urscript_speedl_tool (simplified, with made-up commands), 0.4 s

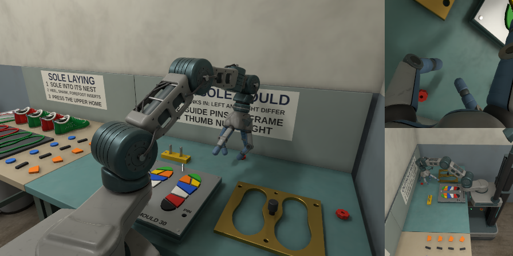R 152 387 790, -17 96 -20, -77 0 64, 39, tips 0 -29 158, 124 0 138, 0 29 158, -124 0 139. Base. Camera 450, 0 34 94, 100 0 0

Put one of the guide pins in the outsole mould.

speedl(in_tool([-0.010, -0.002, 0.017, 0.00, 0.02, 0.00]), a=5)
rq_move(192)
set_thumb([0.000, 0.000, 0.000])
set_index([0.000, 0.000, 0.000])
set_middle([0.000, 0.000, 0.000])
set_ring([0.001, 0.000, -0.003])
set_base([0.000, 0.000, 0.000])
